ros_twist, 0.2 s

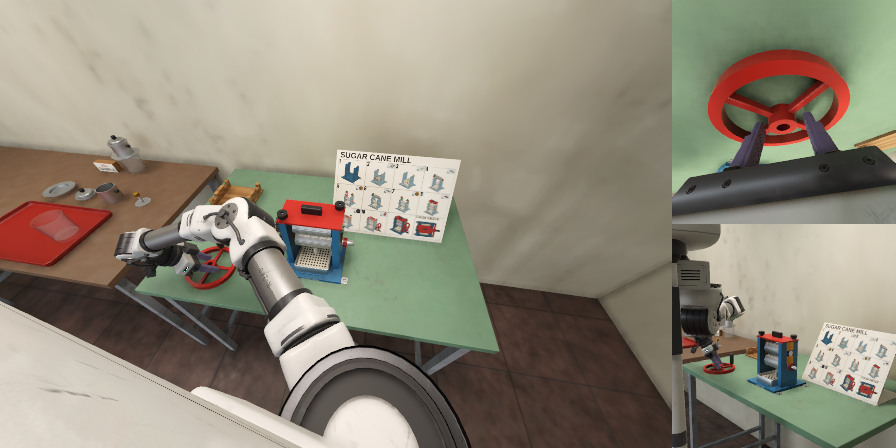R 505 561 24, 44 -24 -86, 49 87 1, 54. Base. Camera 245 25 670, 64 22 -73, 32 -95 0

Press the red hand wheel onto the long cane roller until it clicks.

twist: {linear: {x: 0.002, y: 0.000, z: -0.002}, angular: {x: 0.00, y: 0.00, z: 0.00}}
gripper: {position: 0.014}
cmd_vel: {linear: {x: 0.000, y: 0.000}, angular: {z: 0.00}}
